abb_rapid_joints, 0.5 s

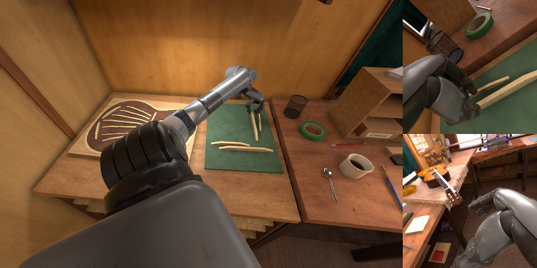R joints -40 60 64 118 -85 63 -129, 417 -426 1244, 47 60 -65, 77 -64 -3, 96, tips 17 -13 122, 29 106 123, 6 107 125, -18 107 121. L joints 21 48 7 72 68 -70 -41, 611 510 939, 6 -1 -100, -89 46 -6, 15, tips 17 -31 123, 25 -63 125, 6 -62 125, -13 -40 66. Torso joints 724. Base. Head 62 48. Camera 87 70 1477, 31 59 -75, 89 -46 0
T_ROB_R: MoveAbsJ [-39.8,60.2,63.8,118.5,-84.7,62.9,-129.0], vmax, fine, tool0;
T_ROB_R: g_MoveTo 96.0;
T_ROB_R: Set_thumb [16.8,-12.7,121.9];
T_ROB_R: Set_index [29.1,106.0,123.5];
T_ROB_R: Set_middle [5.6,107.0,124.6];
T_ROB_R: Set_ring [-18.0,106.8,121.1];
T_ROB_L: MoveAbsJ [20.6,47.7,6.9,72.5,67.6,-69.9,-41.0], vmax, fine, tool0;
T_ROB_L: g_MoveTo 15.1;
T_ROB_L: Set_thumb [16.8,-30.9,123.4];
T_ROB_L: Set_index [24.9,-62.5,124.6];
T_ROB_L: Set_middle [5.6,-62.4,124.5];
T_ROB_L: Set_ring [-13.1,-40.4,66.4];
Set_torso [723.8];
Set_base [0.0,0.0,0.0];
Set_head [62.5,48.3];

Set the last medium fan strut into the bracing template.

T_ROB_R: MoveAbsJ [-39.8,60.1,63.9,118.5,-84.6,62.9,-129.0], vmax, fine, tool0;
T_ROB_L: MoveAbsJ [37.9,44.5,-0.5,48.2,71.1,-69.6,-58.9], vmax, fine, tool0;
T_ROB_L: g_MoveTo 15.4;
T_ROB_L: Set_thumb [16.7,-30.2,123.4];
T_ROB_L: Set_index [24.6,-62.9,124.7];
T_ROB_L: Set_ring [-13.3,-40.6,66.0];
Set_base [0.0,0.1,0.0];
